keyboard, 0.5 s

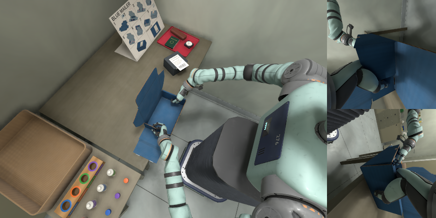R 101 797 440, -47 86 21, -42 0 -91, 4, tips 14 32 103, 21 47 104, 5 48 104. L -15 791 249, -70 62 35, -45 0 -89, 0, tips 11 -32 104, 17 -42 105, 1 -42 104. Base. Camera 1574, 4 91 42, 100 -5 0

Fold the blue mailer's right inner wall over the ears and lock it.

R> d1 f12 x4 thumb -1 -6 3 index 0 4 3 middle 0 2 1
